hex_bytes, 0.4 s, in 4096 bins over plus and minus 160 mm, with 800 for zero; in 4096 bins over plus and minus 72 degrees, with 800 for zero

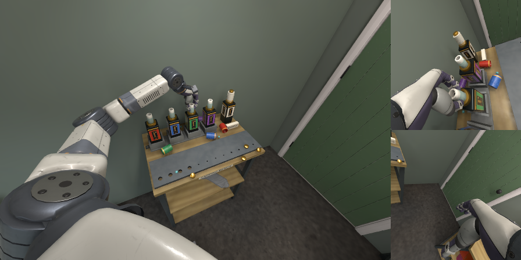R 587 372 -4, 0 100 0, 53 0 85, 96, tips 15 -12 123, 21 106 124, 4 106 125, -13 107 122, -28 104 102. L -21 435 626, 0 100 0, -60 0 -80, 21, tips 15 -27 124, 23 -62 126, 6 -62 125, -10 -41 58, -21 -40 53. Base. Head 32 44. Camera 641, 0 70 72, 100 0 0

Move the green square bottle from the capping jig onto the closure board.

800800800800800800000800800800800800800800800800800800800800800800862813543800800800F128008008008008008008008008007F57F37EE800800800800800800800800
